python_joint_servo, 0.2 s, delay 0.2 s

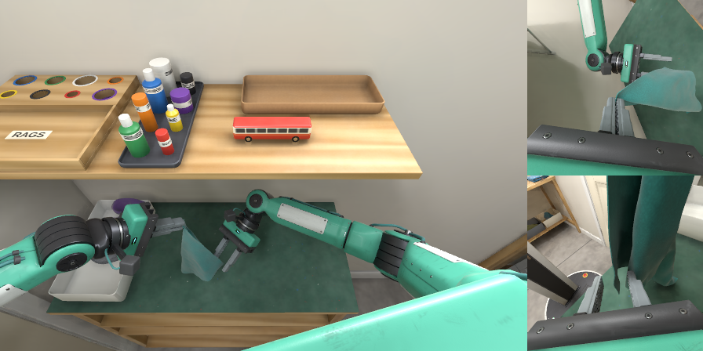R joints 33 21 -59 79 95 -75 -89, 453 28 972, -46 69 -56, 83 56 1, 37. L joints 43 58 -65 130 58 -38 -87, 474 101 1179, 36 -73 -59, -26 53 -81, 2. Torso joints 902. Base. Camera 132 -18 1690, 64 -16 -75, -24 -97 0
right.servo_j([0.580, 0.361, -1.035, 1.387, 1.665, -1.312, -1.550])
right.gripper.move(0.037)
left.servo_j([0.747, 1.020, -1.142, 2.271, 1.020, -0.657, -1.514])
left.gripper.move(0.002)
torso.move(0.902)
base.move(0.000, 0.000, 0.000)

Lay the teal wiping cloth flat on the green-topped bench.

right.servo_j([0.580, 0.361, -1.036, 1.387, 1.666, -1.313, -1.548])
right.gripper.move(0.014)
left.gripper.move(0.005)
